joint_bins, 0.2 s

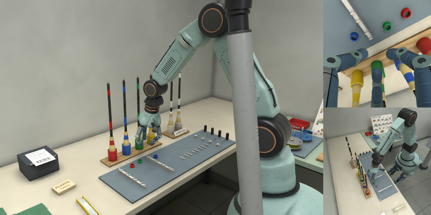R joints -9 14 118 -5 25 -18, 445 67 87, 22 2 -98, 84 50 20, 34, tips 0 -25 147, 22 13 146, -22 13 146. Torso joints 161. Base. Camera -342 762 603, 67 -67 -33, -71 -71 1

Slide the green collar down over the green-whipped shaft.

118 143 109 128 159 111 62 128 128 128 128 128 128 128 128 128 128 128 128 128
